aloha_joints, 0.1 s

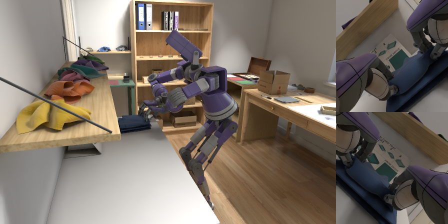R joints 97 46 -110 135 -24 -84 95, 477 -75 854, 61 4 -79, 77 22 60, 0, tips 24 44 122, 24 61 127, 5 55 126, -12 49 121. L joints 114 27 -128 133 -11 -104 114, 472 52 857, 61 3 -79, -79 12 -61, 3, tips 15 -40 123, 20 -59 126, 4 -56 127, -13 -52 123. Torso joints 370. Base. Camera 846 1540 1460, -31 -89 -33, -94 33 2
[1.990, 0.476, -2.230, 2.324, -0.187, -1.809, 1.989, 0.03, 0.015, -0.040, 0.123, 0.020, -0.059, 0.126, 0.004, -0.056, 0.127, -0.013, -0.052, 0.123, 1.695, 0.801, -1.921, 2.355, -0.420, -1.460, 1.656, 0.00, 0.024, 0.044, 0.122, 0.024, 0.061, 0.127, 0.005, 0.055, 0.126, -0.012, 0.049, 0.121, 0.370, 0.000, 0.000, 0.000]

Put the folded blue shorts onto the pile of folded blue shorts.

[1.963, 0.491, -2.205, 2.331, -0.204, -1.814, 1.959, 0.00, 0.019, -0.070, 0.107, 0.020, -0.039, 0.117, 0.004, -0.044, 0.120, -0.012, -0.050, 0.121, 1.689, 0.804, -1.926, 2.373, -0.427, -1.479, 1.651, 0.00, 0.020, 0.070, 0.108, 0.019, 0.036, 0.116, 0.005, 0.044, 0.120, -0.012, 0.049, 0.121, 0.370, 0.000, 0.000, 0.000]
